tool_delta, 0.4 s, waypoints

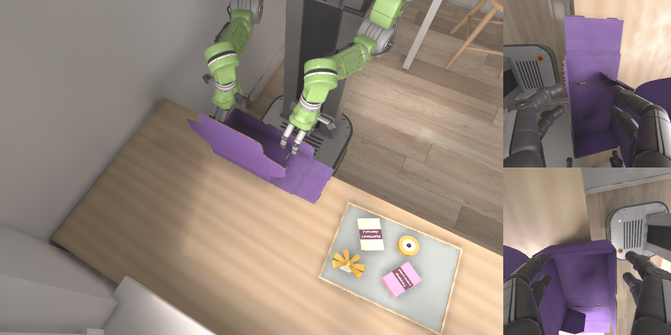R -125 952 645, -2 100 -4, 61 4 79, 115, tips 19 -66 147, 18 65 147, -18 66 147, -18 -66 146. L 79 935 543, -19 97 -14, -54 -22 -81, 71, tips 18 44 147, 18 -44 147, -18 -44 146, -18 43 147. Base. Camera 1055, -6 90 43, 100 6 0

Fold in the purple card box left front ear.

R457491494496502548501t500501500i500500500r500500500 L555477515502502494501t501500500i500500499m500500500r500500500 B500500500
